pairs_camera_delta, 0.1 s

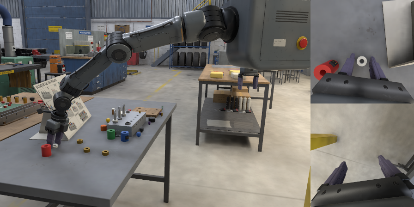R 559 -98 1668, -2 97 23, -96 5 -29, 94. L -456 178 1236, -29 90 32, 35 -21 91, 44. Base. Camera 485, 2 -97 -23

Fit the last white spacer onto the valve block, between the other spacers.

R: position x=+0 y=+0 z=+0 | L: position x=+0 y=+2 z=+0 rotation rx=+0.0 ry=-0.1 rz=+0.1 | base forward=+0 left=+0 turn_left=+0.0
